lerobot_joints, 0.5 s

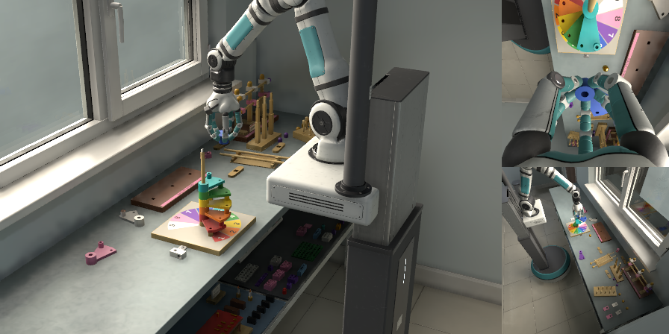R joints 18 16 119 -1 45 34, 488 -140 1010, 0 -1 -100, 62 -78 1, 26, tips 0 -21 147, 19 -6 146, 11 17 147, -12 17 147, -20 -7 147. Torso joints 725. Base. Camera -567 1715 1865, 42 -81 -41, -89 -46 0
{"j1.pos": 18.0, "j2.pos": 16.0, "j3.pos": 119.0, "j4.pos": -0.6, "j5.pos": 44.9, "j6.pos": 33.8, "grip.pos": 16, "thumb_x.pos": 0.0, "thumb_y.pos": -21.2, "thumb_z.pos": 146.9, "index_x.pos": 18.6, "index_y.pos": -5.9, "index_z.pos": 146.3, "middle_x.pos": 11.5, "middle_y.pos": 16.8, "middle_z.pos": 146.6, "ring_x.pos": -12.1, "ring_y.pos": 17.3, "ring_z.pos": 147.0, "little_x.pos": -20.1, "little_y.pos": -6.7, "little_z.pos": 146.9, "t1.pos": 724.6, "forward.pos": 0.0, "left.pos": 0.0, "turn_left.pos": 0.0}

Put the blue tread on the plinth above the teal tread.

{"j1.pos": 5.6, "j2.pos": 8.5, "j3.pos": 120.3, "j4.pos": -0.4, "j5.pos": 51.2, "j6.pos": 53.5, "grip.pos": 7, "thumb_x.pos": 0.0, "thumb_y.pos": -11.7, "thumb_z.pos": 142.2, "index_x.pos": 7.8, "index_y.pos": -2.2, "index_z.pos": 140.5, "middle_x.pos": 3.8, "middle_y.pos": 5.6, "middle_z.pos": 139.9, "ring_x.pos": -5.7, "ring_y.pos": 4.7, "ring_z.pos": 140.6, "little_x.pos": -8.0, "little_y.pos": -2.1, "little_z.pos": 140.5, "t1.pos": 724.6, "forward.pos": 0.0, "left.pos": -0.2, "turn_left.pos": 0.0}
